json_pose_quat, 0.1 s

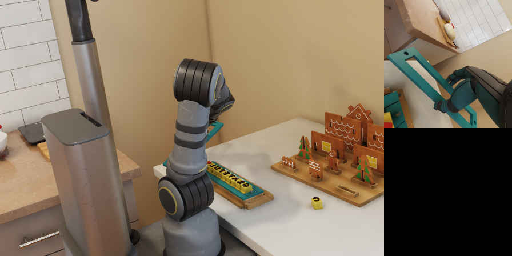R 258 315 76, 16 26 -95, -38 91 18, 47, tips 12 9 104, 19 69 105, 4 70 105. Base. Camera -356 -877 618, 43 83 -35, 86 -49 -12
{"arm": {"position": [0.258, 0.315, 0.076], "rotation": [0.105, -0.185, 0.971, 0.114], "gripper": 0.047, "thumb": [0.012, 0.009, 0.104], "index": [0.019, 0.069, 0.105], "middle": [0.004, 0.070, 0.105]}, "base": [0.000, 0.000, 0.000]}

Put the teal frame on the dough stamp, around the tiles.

{"arm": {"position": [0.190, 0.288, 0.089], "rotation": [0.128, -0.372, 0.911, 0.121], "gripper": 0.033, "thumb": [0.015, 0.045, 0.094], "index": [0.017, 0.046, 0.100], "middle": [0.004, 0.057, 0.102]}}
